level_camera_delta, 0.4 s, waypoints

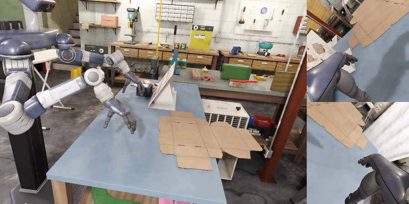R -114 434 737, -5 100 -8, 100 5 -3, 96, tips 15 -12 123, 21 104 125, 4 106 125, -12 107 122, -28 103 103. L -99 436 1180, -5 99 9, -100 -5 3, 96, tips 15 12 123, 21 -104 125, 4 -107 125, -13 -107 121, -28 -103 103. Base. Camera 575, 3 38 92, 100 -7 0

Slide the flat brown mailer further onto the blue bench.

R643566502500500500500t500500500i500502500m500500500r500499500l500501500 L640568495t500500500i500498499m500501500r500500500l500499499
